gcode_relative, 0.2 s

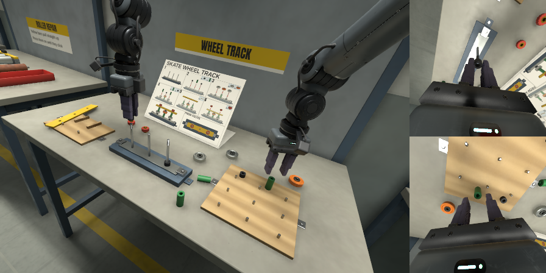R 390 -420 928, 0 0 -100, -44 90 0, 38. L 302 46 995, 0 -1 -100, 98 20 0, 19. Base. Camera -109 -365 1255, 82 30 -49, 41 -90 14

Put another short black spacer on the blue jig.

T2 G91 G1 X0.0 Y-0.5 Z-6.1 A0.0 B0.0 C0.0 S0.0
